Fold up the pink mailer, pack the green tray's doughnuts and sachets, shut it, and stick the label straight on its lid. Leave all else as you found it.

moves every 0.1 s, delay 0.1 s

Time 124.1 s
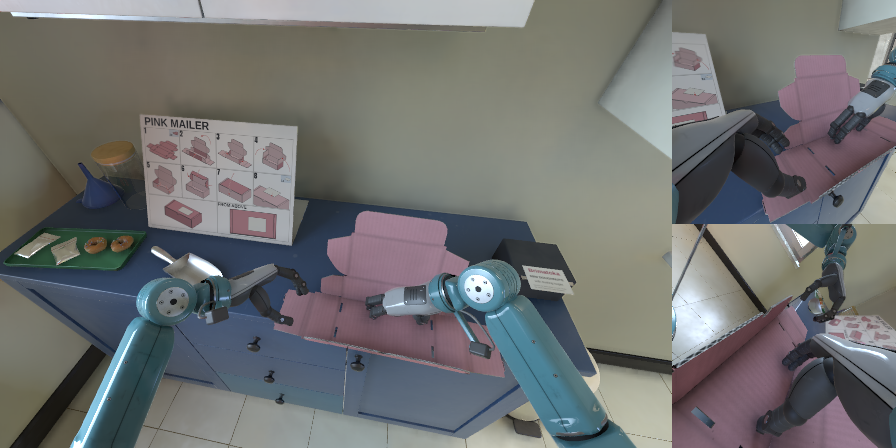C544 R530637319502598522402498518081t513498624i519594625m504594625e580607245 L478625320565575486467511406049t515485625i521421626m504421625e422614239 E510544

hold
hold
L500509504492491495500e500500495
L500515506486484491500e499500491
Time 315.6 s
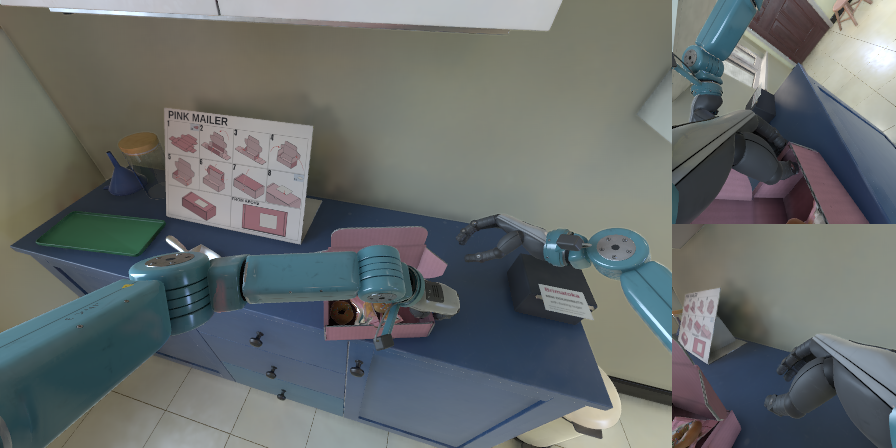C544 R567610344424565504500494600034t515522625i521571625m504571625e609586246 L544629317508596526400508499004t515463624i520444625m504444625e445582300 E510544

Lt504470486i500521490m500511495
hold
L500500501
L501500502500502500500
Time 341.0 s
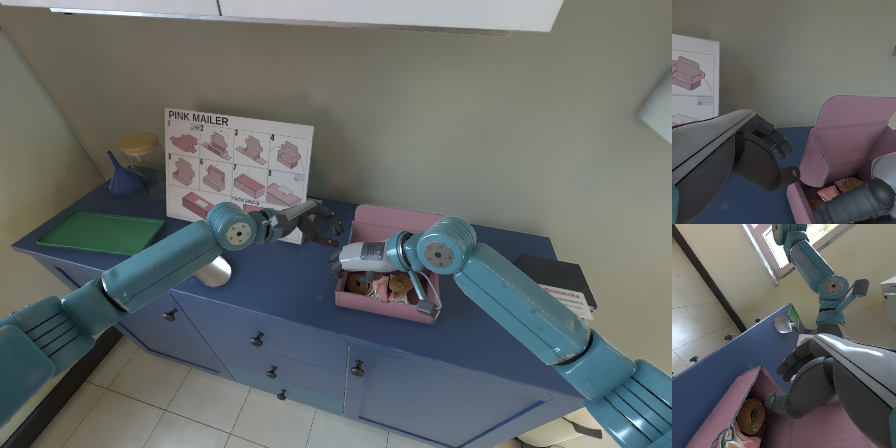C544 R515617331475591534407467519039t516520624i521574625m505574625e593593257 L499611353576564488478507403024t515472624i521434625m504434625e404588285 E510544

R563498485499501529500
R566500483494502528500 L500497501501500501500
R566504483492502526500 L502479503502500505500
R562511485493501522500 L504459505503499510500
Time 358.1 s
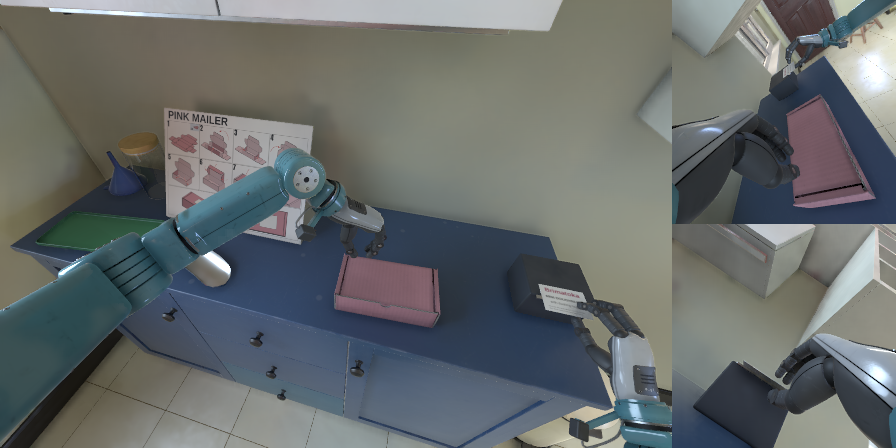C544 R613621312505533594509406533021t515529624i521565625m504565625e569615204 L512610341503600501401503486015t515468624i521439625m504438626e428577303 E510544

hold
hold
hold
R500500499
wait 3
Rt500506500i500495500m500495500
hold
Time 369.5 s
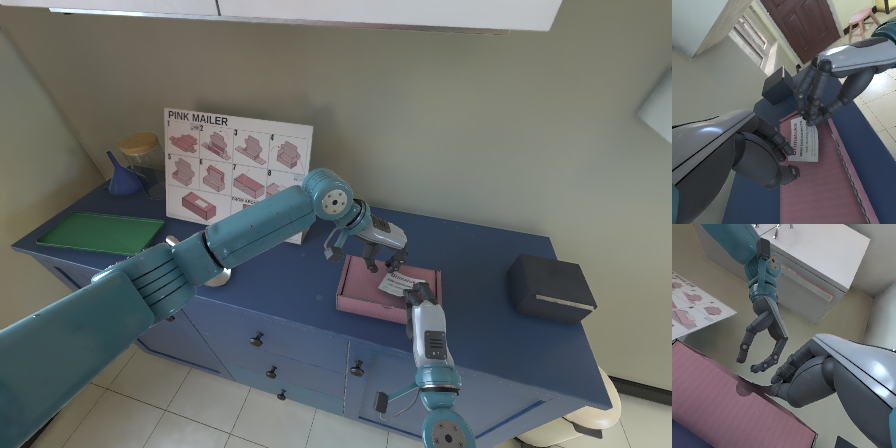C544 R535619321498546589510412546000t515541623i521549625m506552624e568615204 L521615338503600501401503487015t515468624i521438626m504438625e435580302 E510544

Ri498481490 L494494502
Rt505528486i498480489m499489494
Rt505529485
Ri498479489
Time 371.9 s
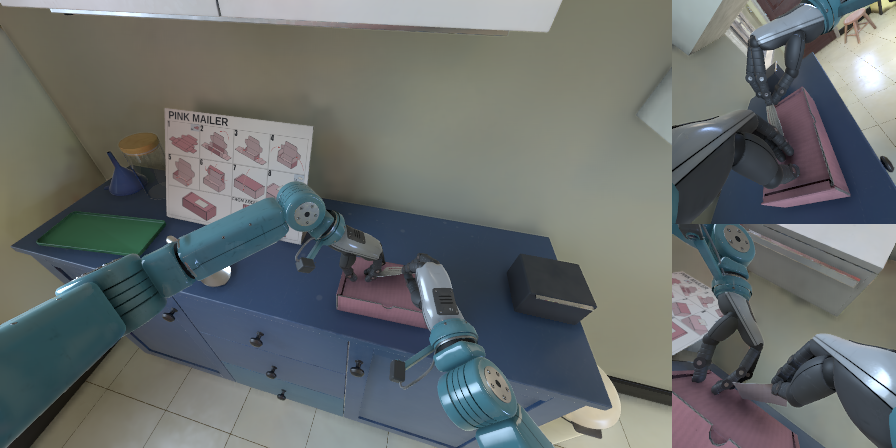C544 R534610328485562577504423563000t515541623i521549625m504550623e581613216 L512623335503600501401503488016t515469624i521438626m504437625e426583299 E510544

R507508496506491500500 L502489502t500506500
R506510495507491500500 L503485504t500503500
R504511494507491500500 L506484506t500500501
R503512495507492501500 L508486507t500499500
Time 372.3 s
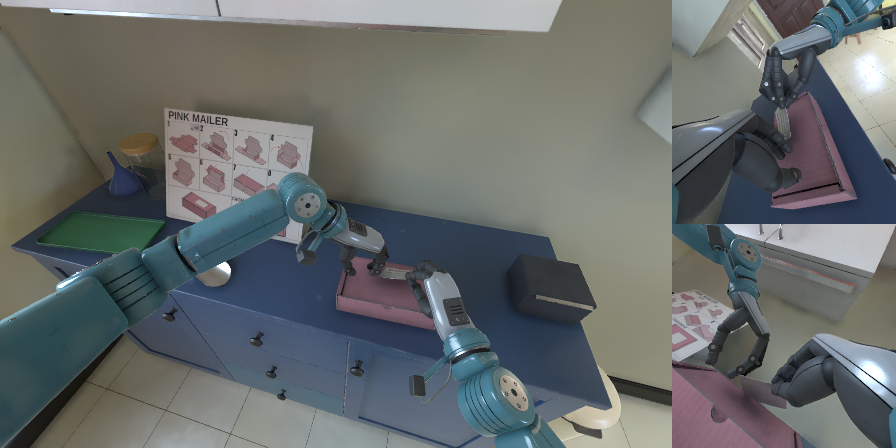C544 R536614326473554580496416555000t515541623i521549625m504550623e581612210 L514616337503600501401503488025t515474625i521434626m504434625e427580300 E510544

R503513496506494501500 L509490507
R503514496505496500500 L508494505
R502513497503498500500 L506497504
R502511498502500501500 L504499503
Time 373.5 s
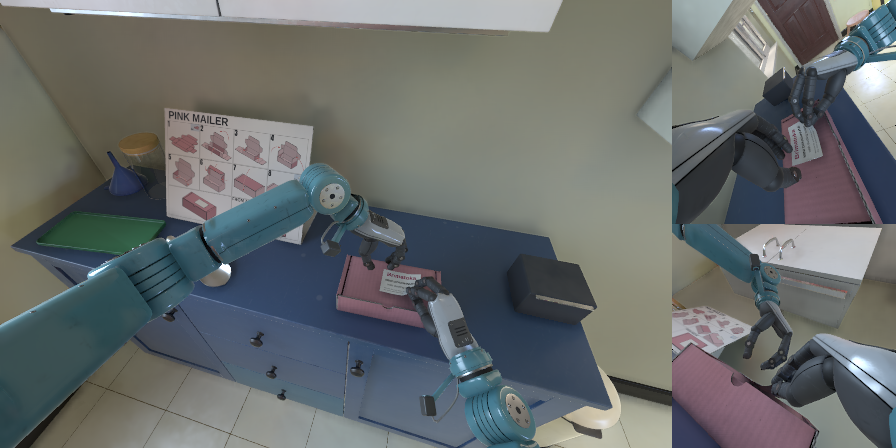C544 R537621324468547582494412548000t515541623i521549625m503550624e559615203 L526617336503600501401503488024t515473624i521434626m504434625e437579302 E510544

L515511493
L508510496
L503510499
L501509500
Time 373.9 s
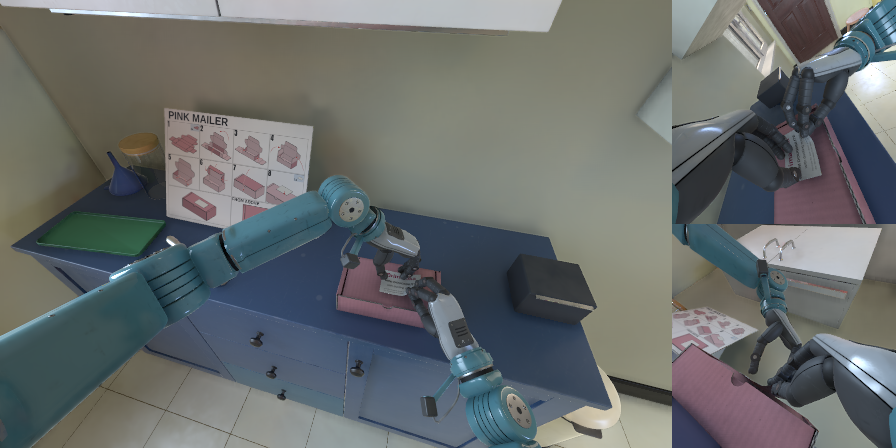C544 R537621324468547582494412548000t515541623i521549625m503550624e560615203 L529621335502600500401502488024t515473624i521434626m504434625e441581301 E510544

L500507500
L500505500
L499505500
hold
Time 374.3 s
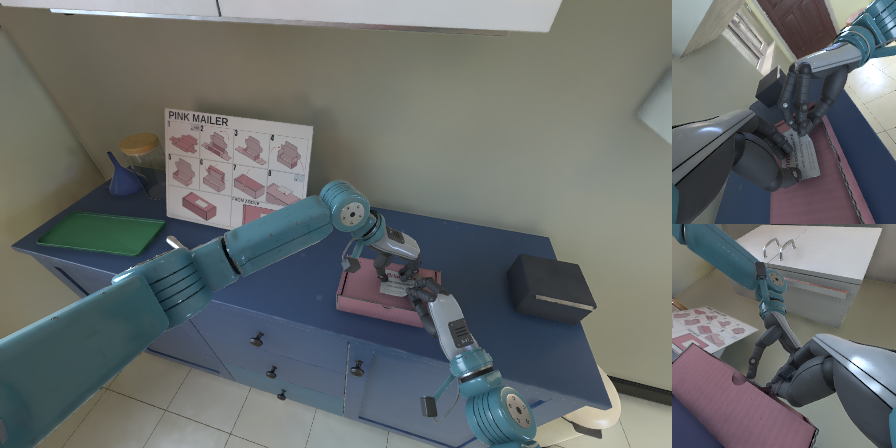C544 R537621324468547582493413548000t515540623i521549625m503550623e559615203 L530622335503600501401503489024t515473624i521434626m504434625e442582301 E510544

hold
R500499501t507531484i498479489m502490494 L499505501498500499500
R500498501t503514495i499491496m501496498 L498505501496500498500
R500497501t500499500i500501500m499500500
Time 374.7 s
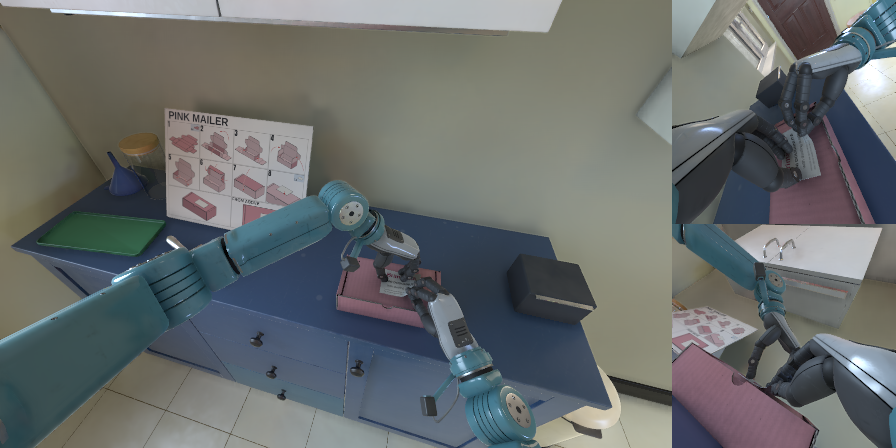C544 R537621324468548582494413548000t515539624i520550625m505550624e560615203 L529622335505600497401504488024t516473624i521434626m504434625e441582301 E510544

R499496501m497501500e509500502 Lt499499500
R500496501t500499500i500501500m499502500e510500502 L499504500499500500500
R501497501t500500499i500502500m499503500e507500501
R500497501t500498499i500505500m499506500e504500501
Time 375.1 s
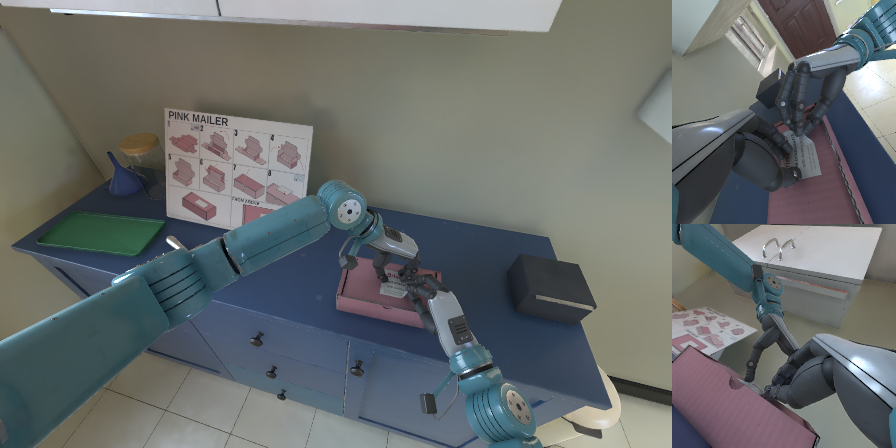C544 R537619325468547582494412548002t514535625i520551625m503552623e563615204 L529622335505600497401504488024t516472624i521434626m504434625e442582301 E510544

Rt501494499i500511500m500510501e502500501
R501499500t501494499i500511500m501509501 Lt498500501
Rt501495500
Rm501503501
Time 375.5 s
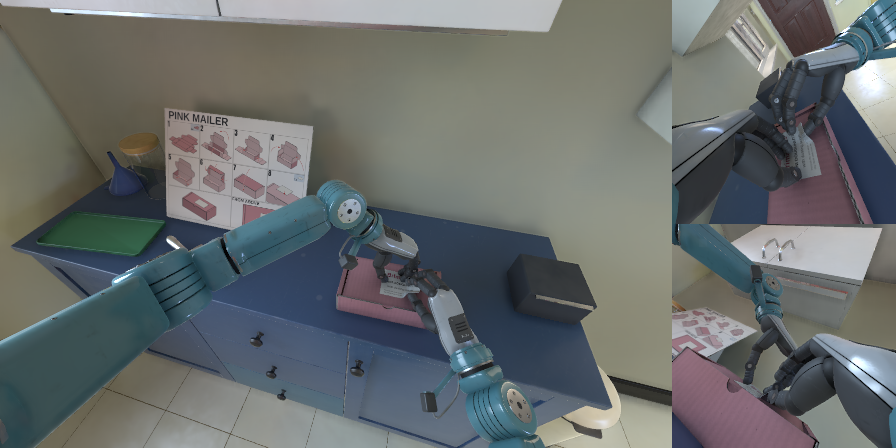C544 R537619325468547582494412548019t515527624i521562625m504562624e563615204 L529622335505600497401504488023t516472625i521434626m504434625e442582301 E510544

Lt498501500
hold
Rt500501500
hold
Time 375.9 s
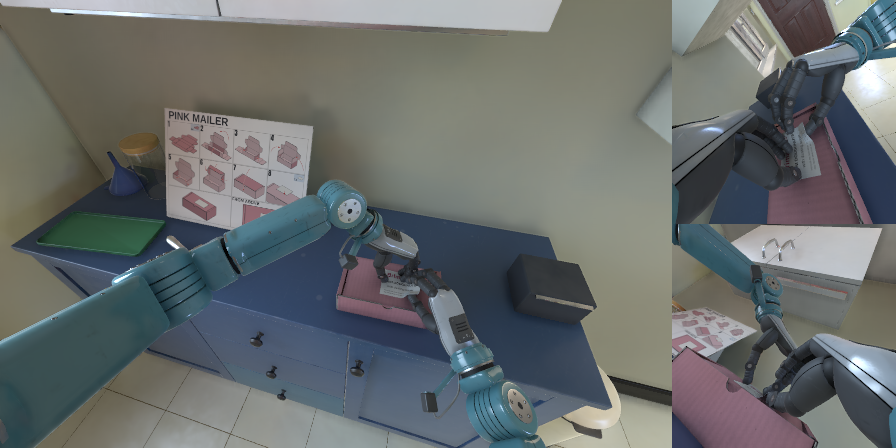C544 R537619325468547582494412548021t515527624i521563625m504563625e563615204 L529622335504600496401504488023t515472625i521434626m504434625e442582301 E510544

R500501501t500502500
Lt498502500
Rt500502500
R500500501
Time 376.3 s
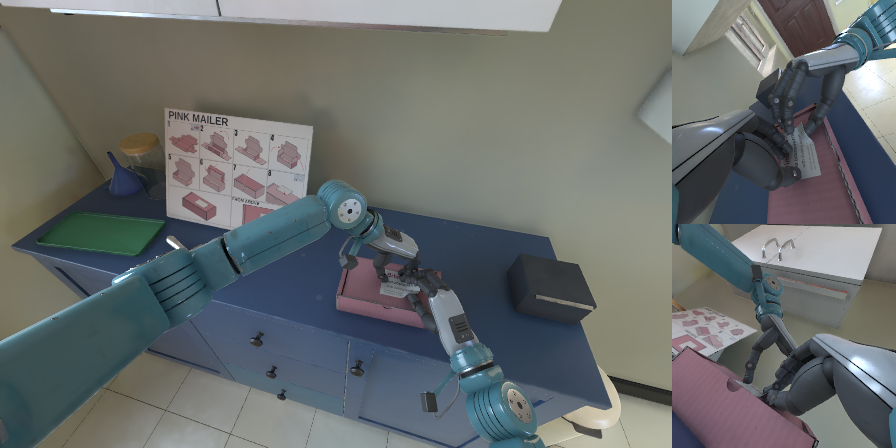C544 R537619325468547582494412548019t515529624i521563625m504563625e563615204 L529622335504600497401504488024t515472624i521434626m504434625e442582301 E510544

hold
hold
R501500499
R501500498
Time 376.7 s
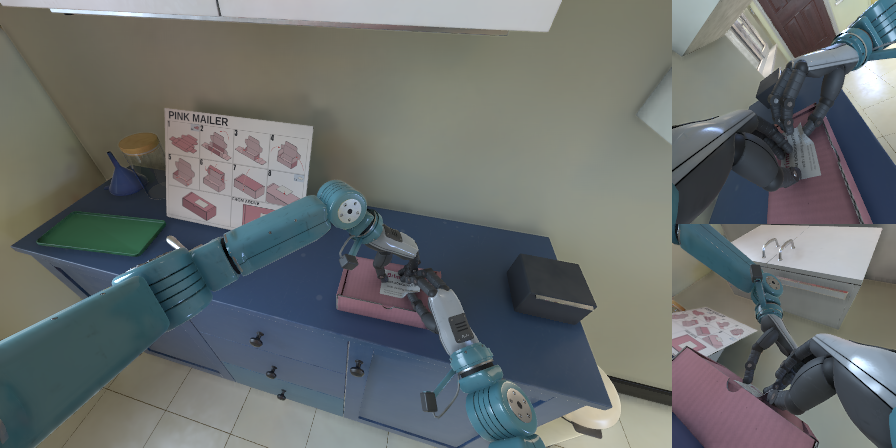C544 R537619325468547582494412548019t515529624i521563625m504563625e563615204 L529622335505600496401504488024t515472624i521434626m504434625e442582301 E510544

R501500498t500501500
R502500497
R502500497
R502499497t500502500 Lt497502500
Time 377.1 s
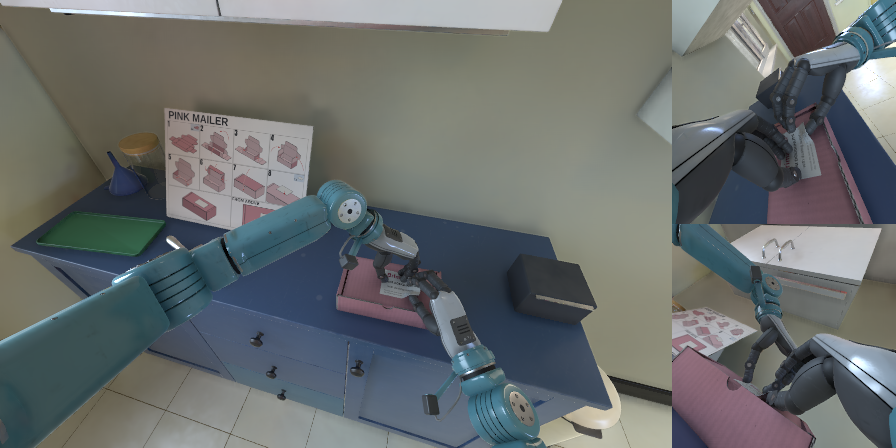C544 R537619324468547582493412548021t515528625i521563625m504563625e563615203 L529622335505600496401504488024t515472624i521434626m504434625e442582301 E510544

R502499496t500503500
Lm500499501
R501500498
hold
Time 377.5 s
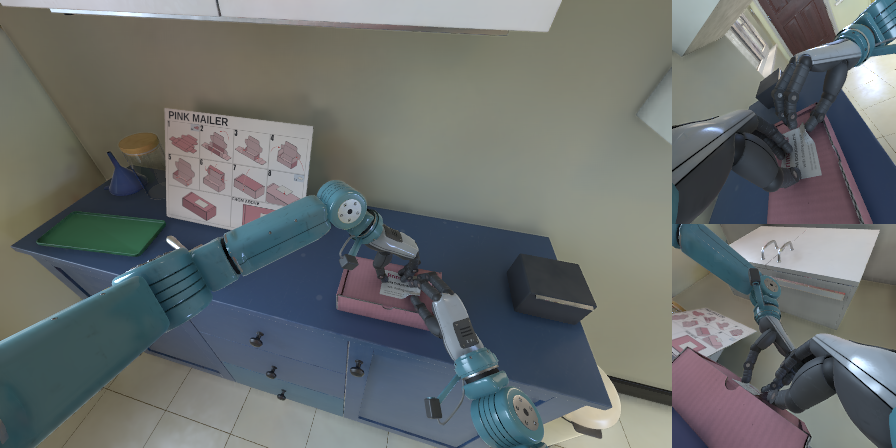C544 R538619323468547582494412548018t515530625i521563625m504563625e563615202 L529622335505600497401504488024t515473624i521434626m504434625e442582301 E510544

hold
L499504501500500500500
hold
R500500499 Lt499501501
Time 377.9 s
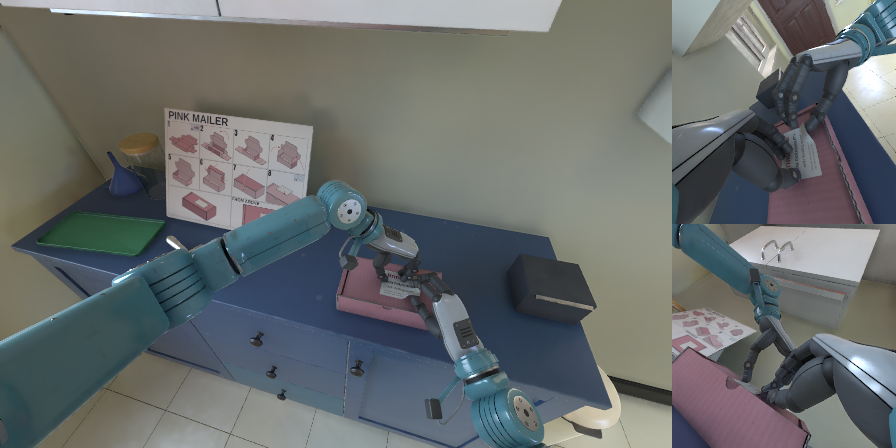C544 R538619323468547582494412548018t515530625i521563625m504563625e563615202 L530622335505600497401505489024t514473624i521434626m504434625e442582301 E510544

R500499498 Lm499498501
R500500498
R500500498
R500500497
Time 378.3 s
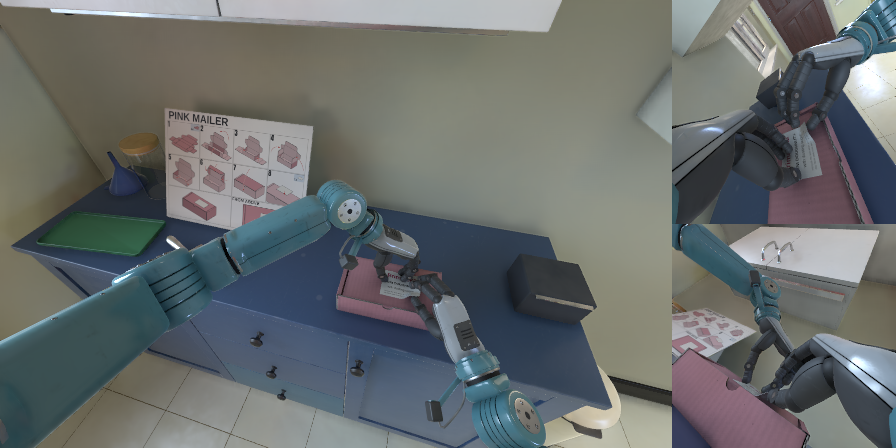C544 R538619322468547582494412548018t515530625i521563625m504563625e563615201 L530622335505600497401504489024t515473625i521434626m503434626e442582301 E510544

R501501497 Lt499502500m500499500
R501501497
R500500497
R500500498 Lm501499500
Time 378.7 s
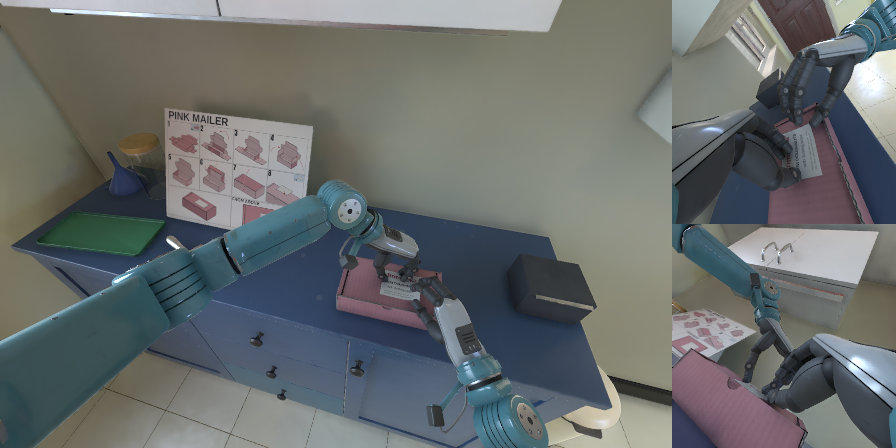C544 R538619320468547582494412548018t515530625i521563625m504563625e563614199 L529622335505600497401504489024t515473625i521434626m504433625e442582301 E510544

hold
Lt499501500
hold
R500500500500499500500t500499499i501501500m500501500
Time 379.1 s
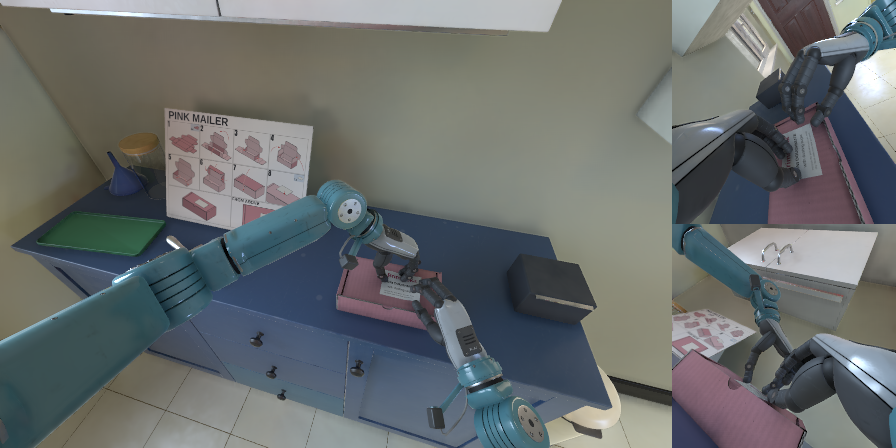C544 R538619320468547582494412548018t515530625i521563625m504563625e563614199 L529622335505600497401504488025t515473624i521434626m504433625e442582301 E510544

R512497496498491497500t500494499i501507500m500507500e533496503 L499504500
R529494491497481494500t500489500i500511501m500511500e570488508
R535495491496474492500e580480516 Lt500502500m500501500
R531498494495472491500i500505500
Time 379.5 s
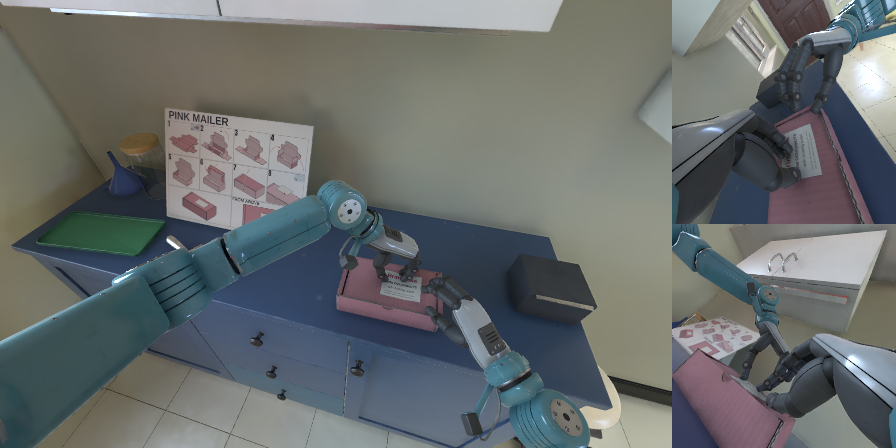C544 R548617316451554568472416547038t515521624i521573626m504573625e585610202 L529622335505600497401504488025t515473624i521434626m504433625e441582301 E510544

R525502497495472491500 Lt500501500
R523504499495472491500 Lm499500500
R516510503495472491500
R507518509495472491500
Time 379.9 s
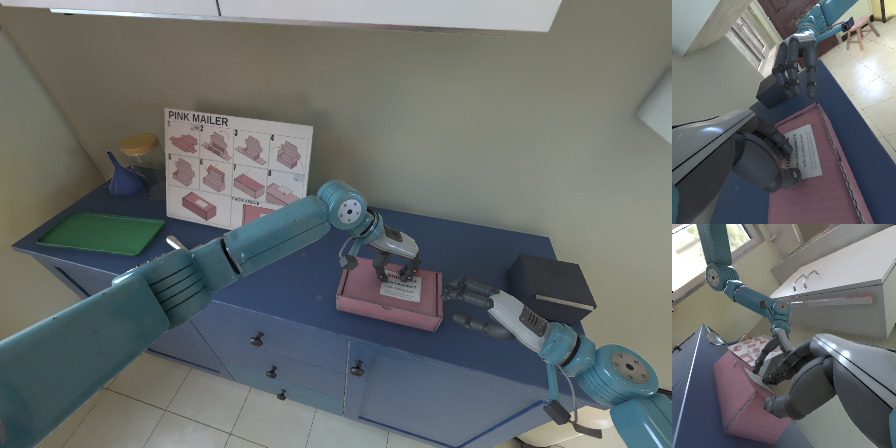C544 R555621315436566540444425535040t515519625i521574625m504574625e602602217 L529622335505600497401504489025t515473624i521434626m504433625e441582301 E510544

R502520508496480494500
R500515504
R499512500 Lm500500501
R499510500
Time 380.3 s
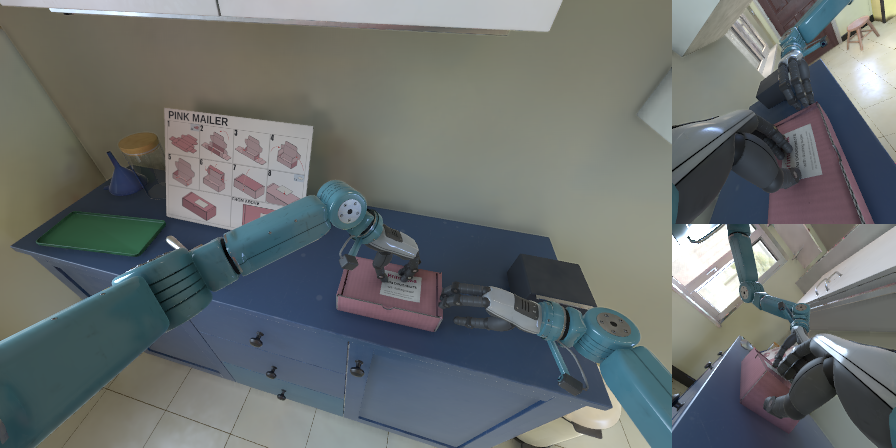C544 R556627316434569530437428529040t515519625i521574625m504574625e602601229 L529622335505600497401504489024t515473624i521434626m504434625e442582301 E510544

R500509500 L499503500500505500500
R500507500 L499503501499512500500t500500501m501500501
R500507500 L501503503499515500500
L502503506500515500500
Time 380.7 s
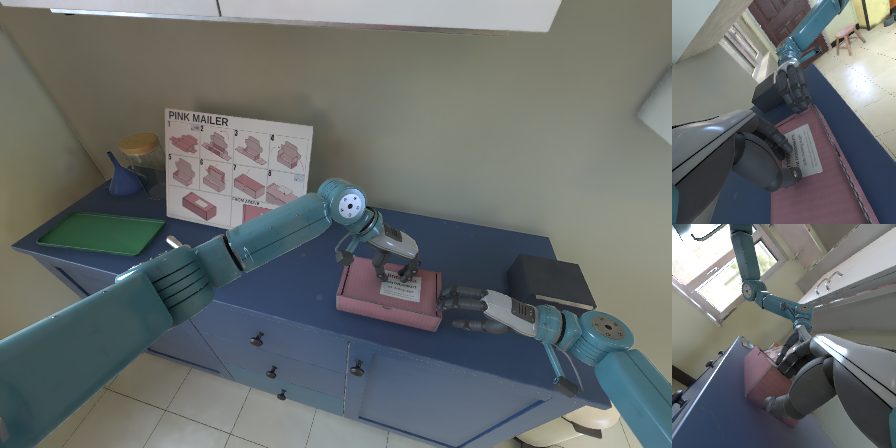C544 R556629317434569531438427529042t515519625i521576625m504577625e601601229 L530622335505600496400505502024t517473625i521434626m504435626e444580302 E510544

Rm500496500 L502503509500513500500t498500500m500499500
R499505501499499499500i500497500 L503503509500510500500t497500500
Ri499496500m500494500 L501503501
R499505500499500499500i499495500m500493500 L498503493500502500500
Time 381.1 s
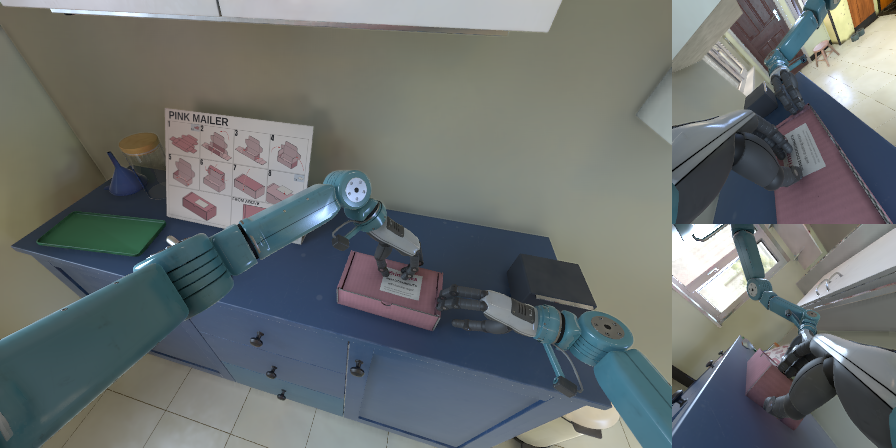C544 R556629317434568530437427528044t515519625i521577626m504578626e601601230 L531622337504600496401504516024t516473625i521434626m504434626e450577303 E510544

L496504487t497500500
Ri500494500m500492499 L495503484
Rm500492499 L496503488t501501500
Ri500494499m500491499 Lt502502500
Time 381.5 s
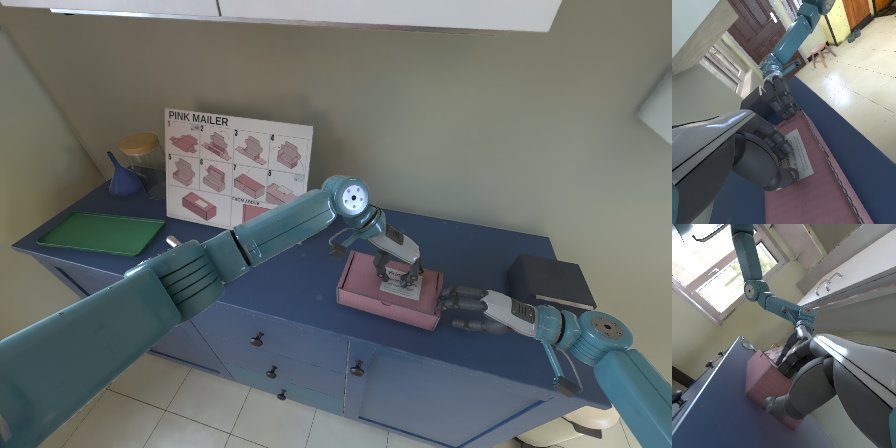C544 R556628317434568531438427528042t515519625i521576626m504577626e601601229 L529622332504600496401504516023t512472624i521434626m504434626e445580302 E510544

Ri500494499 Lt503502501
Rm500491498 Lt503502501
Ri500494499m500491498 Lt504502501
Rm500491498 L499503497t504502500
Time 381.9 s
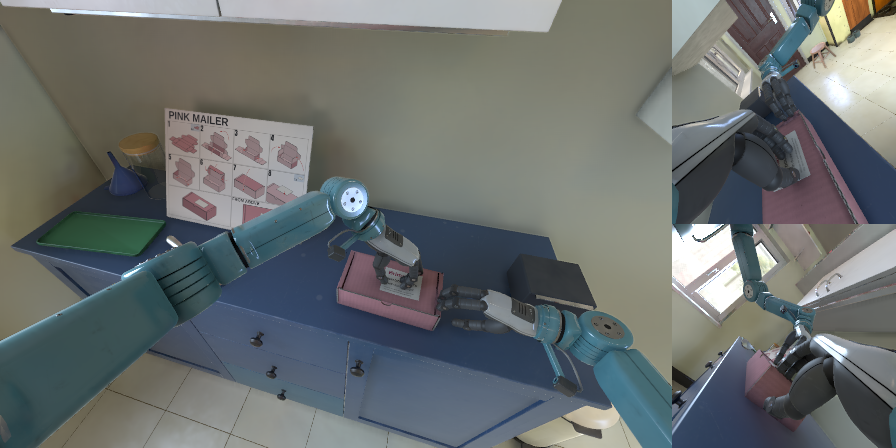C544 R556628317434568531438427528041t515519625i521575626m504576626e601601229 L529622332504600496401504516023t513472625i521434626m504434626e445580302 E510544

Rm500491498 L496503491499502500500
Rm500490498 L496503488
Ri500495499 L499503490
L503502494
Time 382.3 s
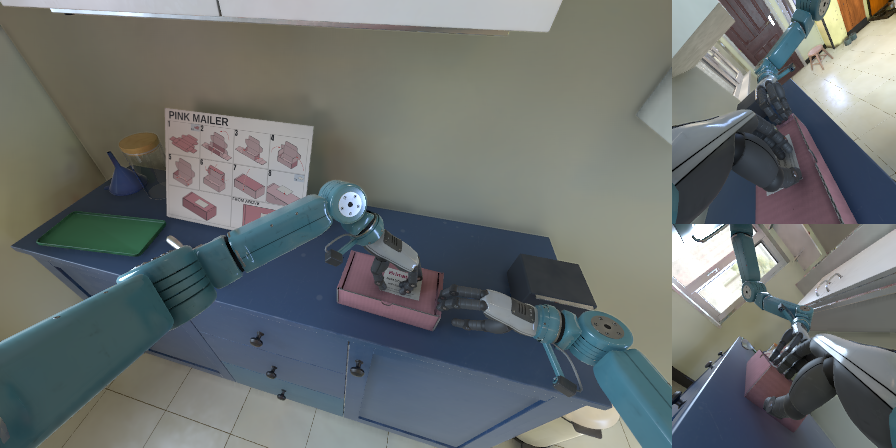C544 R556628317434568531438427528041t515519625i521574625m504576625e601601229 L528623328504600496402505518025t515473624i521434626m504434626e443582301 E510544

L508502496
L511502501
Rm501490498 L510502509t501499500
L508502515t500498500
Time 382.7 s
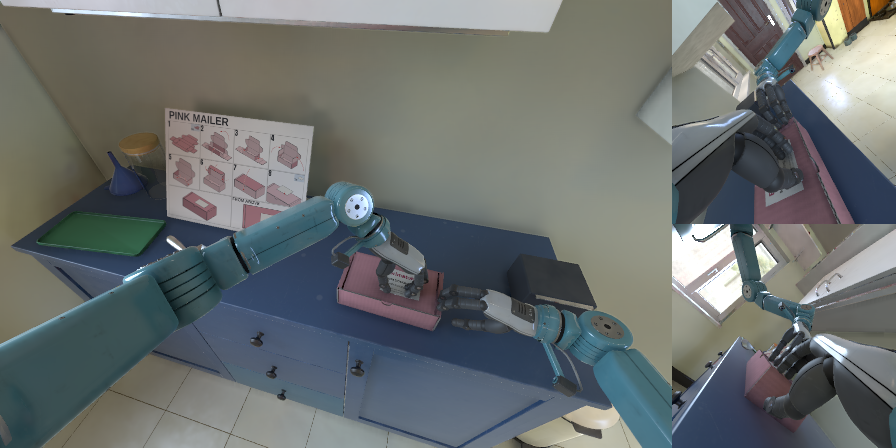C544 R556628317434568531438427528041t515519625i521574625m504575625e601601230 L532622329504600495402504518026t518475625i521434626m504434626e447581301 E510544

L507502519t498498500
Rm500489498 L507502519t497498500
L507503518
L508503513t496500500m500499500
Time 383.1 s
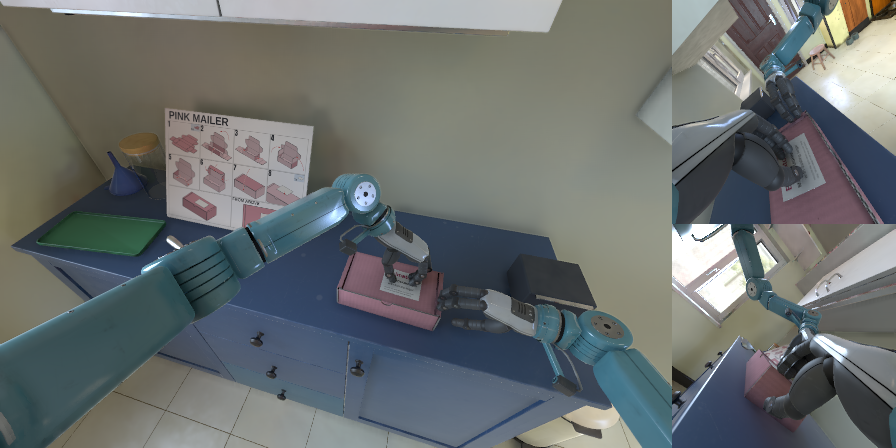C544 R556628317434568531438427528040t515519625i521574625m504575626e601601230 L535622336504600495402505518023t518472624i521434626m504434625e454577303 E510544

Rm500489497 L510503505
L510503497t495500500
Ri499496499 L506504492t496499500
L501504488e490506499
